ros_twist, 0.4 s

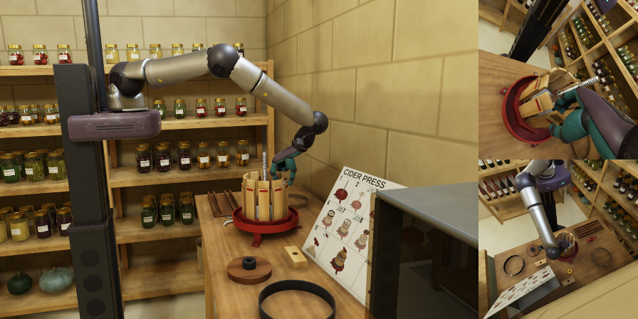R 569 -106 196, 10 12 -99, -79 62 -1, 24, tips 15 27 125, 24 66 126, 7 66 125, -9 40 66, -22 39 60. Base. Camera 199 -1204 515, 19 96 -20, 98 -20 -3

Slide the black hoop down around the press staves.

twist: {linear: {x: -0.034, y: -0.126, z: 0.111}, angular: {x: -0.19, y: -0.12, z: -0.44}}
gripper: {position: 0.017}
thumb: {thumb_x: 0.000, thumb_y: 0.007, thumb_z: -0.003}
index: {index_x: 0.002, index_y: -0.005, index_z: 0.000}
middle: {middle_x: 0.001, middle_y: -0.002, middle_z: -0.001}
ring: {ring_x: -0.001, ring_y: 0.000, ring_z: -0.003}
little: {little_x: 0.001, little_y: 0.000, little_z: -0.003}
cmd_vel: {linear: {x: 0.000, y: 0.000}, angular: {z: 0.000}}
